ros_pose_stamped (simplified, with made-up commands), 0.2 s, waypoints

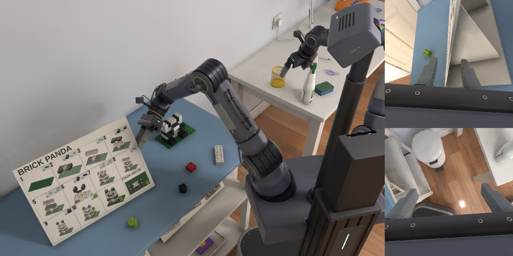R 509 -82 219, 37 13 -92, 33 -95 -1, 110. L 261 619 160, -63 60 -50, 77 39 -50, 40. Base. Camera -792 570 1193, 72 -11 -68, -18 -98 -3
right_pose: {position: {x: 0.5090, y: -0.0817, z: 0.2190}, orientation: {x: -0.967, y: -0.161, z: -0.195, w: 0.035}}
right_gripper: {position: 0.1095}
left_pose: {position: {x: 0.2611, y: 0.6187, z: 0.1599}, orientation: {x: -0.550, y: -0.667, z: -0.038, w: 0.501}}
left_gripper: {position: 0.0397}
base: {forward: 0.0000, left: 0.0000, turn_left: 0.000}

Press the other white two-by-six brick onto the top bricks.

right_pose: {position: {x: 0.5087, y: -0.0824, z: 0.2191}, orientation: {x: -0.967, y: -0.161, z: -0.195, w: 0.036}}
left_pose: {position: {x: 0.2808, y: 0.5993, z: 0.1760}, orientation: {x: -0.548, y: -0.670, z: -0.038, w: 0.500}}
base: {forward: 0.0003, left: -0.0003, turn_left: 0.000}
